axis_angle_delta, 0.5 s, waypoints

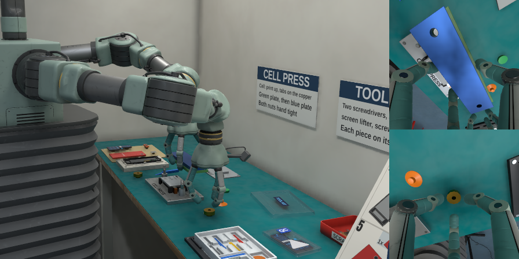R 394 -395 847, 0 0 -100, -89 -45 0, 40, tips 0 -28 147, 24 14 146, -24 14 147. L 440 -191 886, 1 1 -100, 99 -17 1, 64, tips 0 47 147, 31 -19 146, -30 -20 146. Base. Camera -292 -1361 1290, 54 82 -22, 84 -55 1

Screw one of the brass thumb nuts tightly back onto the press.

right position: 0.0 0.1 0.0; gripper: 4.0; thumb: 0.0 0.1 0.0; index: 0.0 0.0 0.0; middle: 0.0 0.0 0.0
left position: 0.0 -0.1 -1.1; rotation: -0.55 -0.82 0.18 0.3; gripper: 4.9; thumb: 0.0 -1.7 -0.3; index: -0.2 1.0 -0.2; middle: 0.4 1.2 -0.2
base: 0.0 0.0 0.0
